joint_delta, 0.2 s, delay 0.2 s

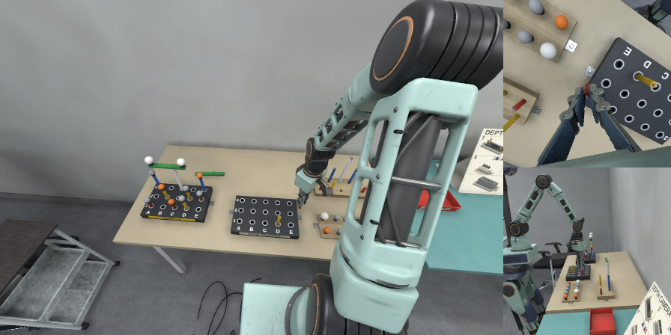R joints 12 32 9 123 -12 26 -39, 428 -32 103, 0 -1 -100, -70 71 0, 10. Torso joints 422. Base. Camera -1 141 758, 67 5 -74, 7 -100 0

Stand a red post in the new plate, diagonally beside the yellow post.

R444502493536503461555490 B500500500
